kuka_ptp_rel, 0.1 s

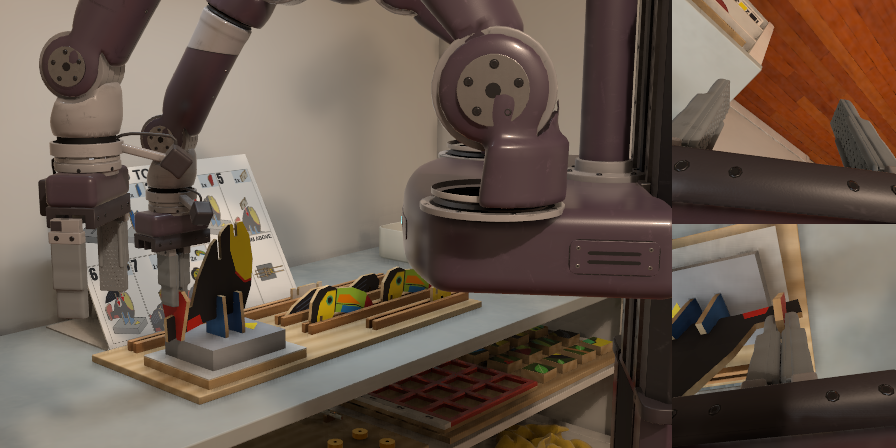R joints 2 42 31 78 0 29 33, 492 -200 911, 0 0 -100, 57 82 0, 5. L joints -2 26 22 99 0 34 2, 451 175 1017, 0 0 -100, 0 100 0, 94. Torso joints 801. Base. Camera 73 1065 1267, 15 -97 -19, -99 -15 0

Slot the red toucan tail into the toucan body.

R: PTP_REL {A1 -0.03, A2 -0.23, A3 0.15, A4 0.23, A5 -0.10, A6 -0.36, A7 0.10}
R: GRIP(0.2)
